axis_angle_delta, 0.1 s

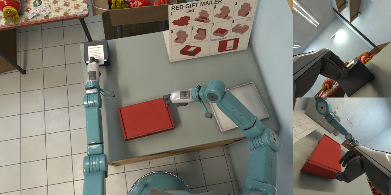R 505 -119 928, 6 16 -99, 29 94 17, 31, tips 15 24 124, 21 70 125, 4 70 125. L 785 198 886, 72 -4 -69, -69 5 -72, 0, tips 16 -40 123, 21 -54 125, 4 -55 126. Base. Camera 235 53 1952, 30 -6 -95, -18 -98 0

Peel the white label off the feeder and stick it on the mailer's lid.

right position: 0.0 0.0 0.0; gripper: 3.1; thumb: 0.0 0.0 0.0; index: 0.0 -0.1 0.0; middle: 0.0 0.1 0.0
left position: 0.0 0.0 -0.5; rotation: -0.10 1.00 -0.01 0.7; thumb: 0.1 -1.2 -0.5; index: -0.1 0.9 -0.4; middle: 0.0 0.9 -0.5
base: 0.0 0.0 0.0
